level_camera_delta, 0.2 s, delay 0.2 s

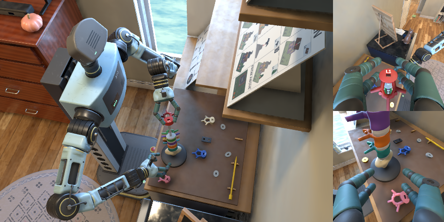R -134 1379 507, 53 64 55, 72 0 -69, 58, tips 19 -37 131, 19 37 131, -19 37 131, -19 -37 131. L -78 1079 578, 16 59 -79, -98 0 -19, 29, tips 19 23 131, 19 -23 131, -19 -25 132, -19 25 131. Base. Camera 2257, -7 87 50, 100 8 0

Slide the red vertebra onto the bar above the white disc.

R500500500500500500501i500500500r500500500 L500495501500500500501t500500500i500500500m500537483r500461482 B500500500
